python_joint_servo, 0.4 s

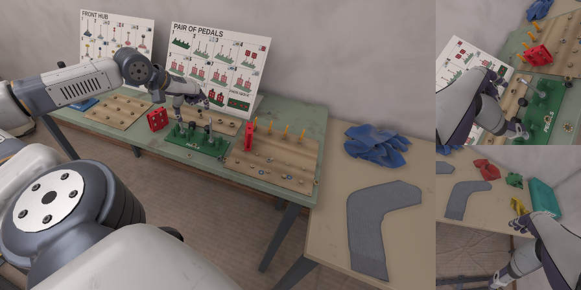R joints 62 101 -41 120 -89 71 -156, 425 -440 254, 0 0 -100, 100 0 0, 96, tips 15 -12 123, 21 106 124, 4 106 125, -13 107 122, -28 104 102. L joints 97 113 -97 119 91 -46 -12, 407 501 134, 17 5 -98, -95 26 -15, 52, tips 16 -1 124, 15 -93 126, 7 -43 74, -10 -40 66, -22 -39 59. Torso joints 678. Base. Head 47 46. Camera 104 59 535, 47 51 -72, 74 -68 0
right.servo_j([1.082, 1.760, -0.723, 2.101, -1.560, 1.245, -2.718])
right.gripper.move(0.096)
right.move_thumb(0.015, -0.012, 0.123)
right.move_index(0.021, 0.106, 0.124)
right.move_middle(0.004, 0.106, 0.125)
right.move_ring(-0.013, 0.107, 0.122)
right.move_little(-0.028, 0.104, 0.102)
left.servo_j([1.699, 1.967, -1.689, 2.069, 1.587, -0.794, -0.213])
left.gripper.move(0.052)
left.move_thumb(0.016, -0.001, 0.124)
left.move_index(0.015, -0.093, 0.126)
left.move_middle(0.007, -0.043, 0.074)
left.move_ring(-0.010, -0.040, 0.066)
left.move_little(-0.022, -0.039, 0.059)
torso.move(0.678)
base.move(0.000, 0.000, 0.000)
head.move(0.828, 0.800)

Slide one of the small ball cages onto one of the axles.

right.servo_j([1.084, 1.757, -0.718, 2.098, -1.559, 1.251, -2.719])
left.servo_j([1.731, 1.949, -1.733, 2.090, 1.790, -0.755, -0.563])
left.move_ring(-0.010, -0.040, 0.065)
left.move_little(-0.021, -0.039, 0.059)
torso.move(0.676)
